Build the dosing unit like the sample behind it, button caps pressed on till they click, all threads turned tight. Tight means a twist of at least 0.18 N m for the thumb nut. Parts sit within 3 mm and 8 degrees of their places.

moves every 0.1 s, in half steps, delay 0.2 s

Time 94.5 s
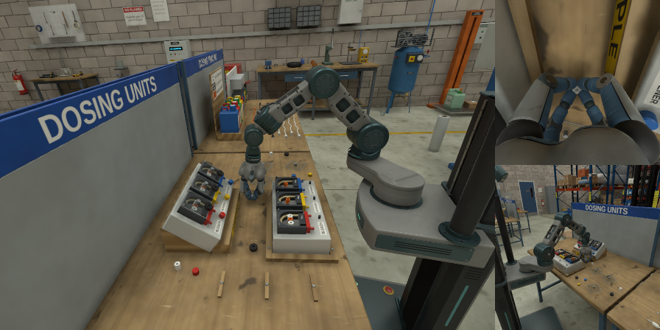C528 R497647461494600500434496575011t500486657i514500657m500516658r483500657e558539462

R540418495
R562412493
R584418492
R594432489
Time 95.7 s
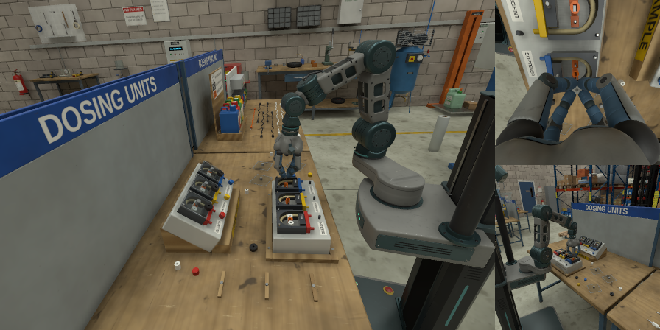C528 R531621457493600500434496575011t500486657i514500657m500516658r483500657e598522464

hold
hold
R498502501
R498504501
R498506501501500502500
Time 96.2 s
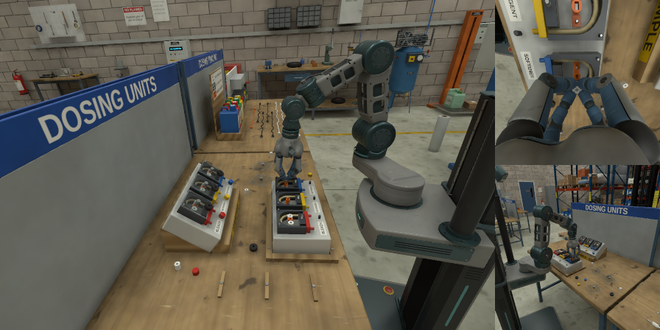C528 R531623457494600500434496575011t500486657i514500657m500516658r483500657e597522464

R498510501
R500512500i489501494m499487493r513501493
R500512500i489501494m499487493r513501493
R500508500i489501494m499487493r513501493
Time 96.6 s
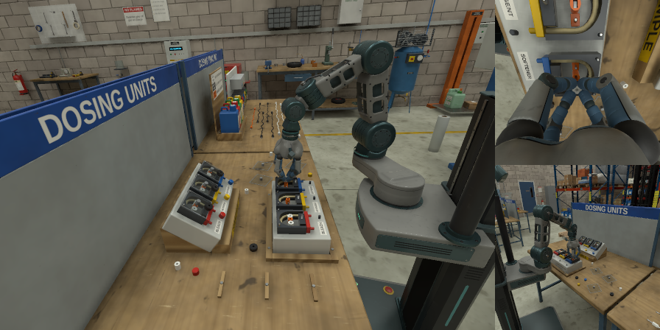C528 R530625457493600500434495575011t500486657i514500657m500516658r483500657e596522463

Ri489501494m499487493r513501493
R500500500i489501494m499487493r513501493
Ri489501494m498487493r513501493
Rm498487494r513501494
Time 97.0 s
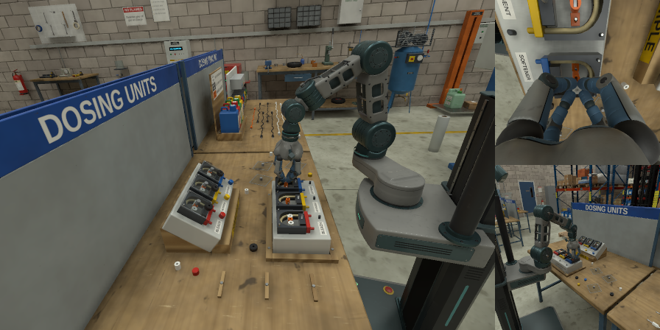C528 R530626457493600500434495575011t500486657i513500657m500516658r483500657e596522463

Rm498487494r513501494
Ri489501495m498487494r513501494
Rt500507497i489501494m498486493r513501493
Rt500503499i494501498m499493497r507501497
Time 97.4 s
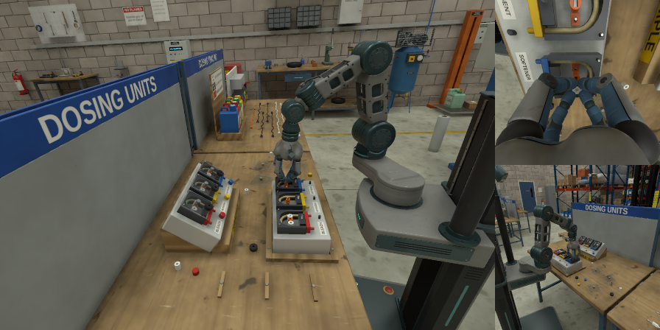C528 R530626457493600500434495575011t500486657i513500657m500516658r483500657e596522463

R500498500500502500500t500500499i500500499m500500499r499500500
Rt500498500i502500500m500502500r498500500
Rt500496500i504500500m500504500r496500500
R499500498500498500500i504500500m500504500r496500500
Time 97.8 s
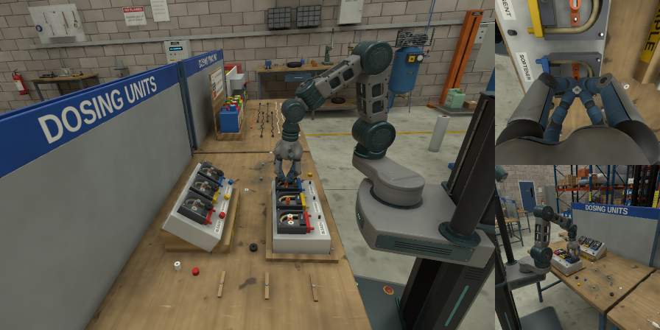C528 R530625457493600500435495576013t500485657i514500658m500517658r481500658e596522463

Rr497500500
Rm500503500
Rm500503500
R501500502
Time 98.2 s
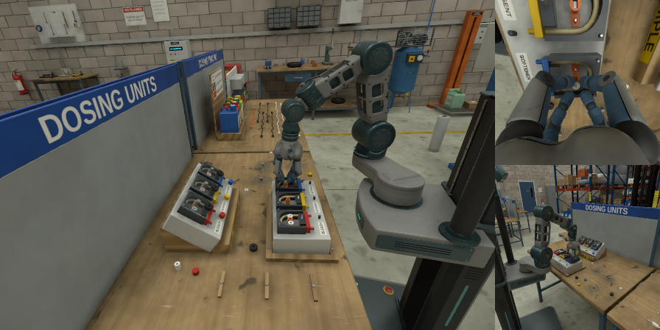C528 R530625457493600500434495575021t500481657i519500658m500521657r478500657e596522463

Rm500501500r498500500
Rm500499500
R501500502
hold
Rr497500501
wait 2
R501484502t500488500i513500500m500511500r484500501
R502470504t500487500r481500501
R499468512500504500500r490500501
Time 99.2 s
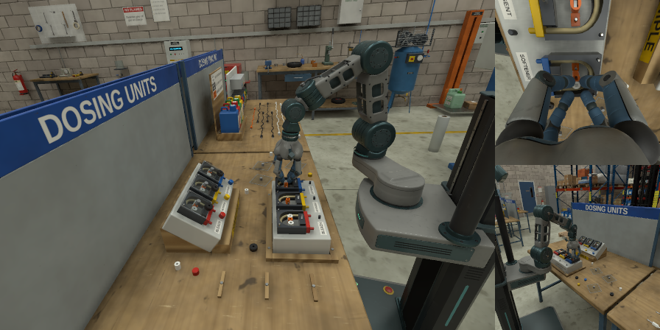C528 R530625457493600500434495575021t500481657i519500658m500521657r478500656e596522463

R497478524499508498500r499500500
R496490552499514498500r504500500
R495500577499520498500r504500500
R496508604499528498500
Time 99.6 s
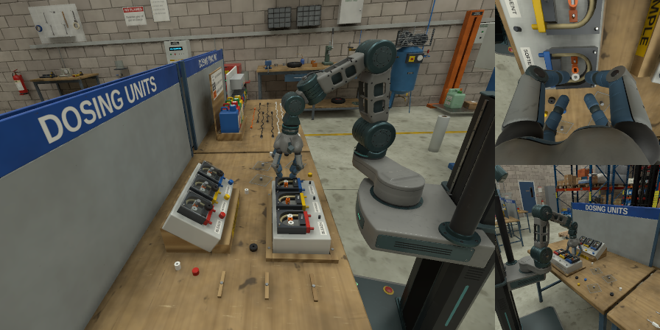C528 R530620460493600500437496577044t500468658i531500658m500531657r464500658e599522464

R493516621499534498500
R494520630499536498500
R493522633499536498500
R494524634499536498500
